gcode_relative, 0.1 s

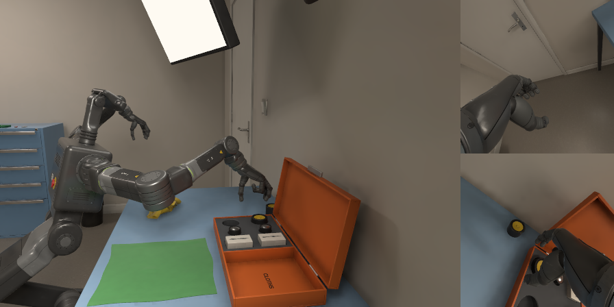R 570 -507 885, 1 0 -100, 90 -43 1, 76, tips 15 1 124, 24 92 126, 6 92 125, -10 40 66, -22 39 59. L 430 374 1014, 0 0 -100, -100 0 0, 57, tips 15 -11 124, 21 -83 126, 4 -83 125, -12 -84 122, -27 -85 109. Base. Camera -112 -1374 1267, 54 82 -19, 83 -55 0

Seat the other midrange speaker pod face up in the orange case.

T1 G91 G1 X18.9 Y10.0 Z-1.8 A-0.1 B0.3 C0.0 S76.4
T2 G91 G1 X0.0 Y0.0 Z0.0 A0.0 B0.0 C0.0 S57.1
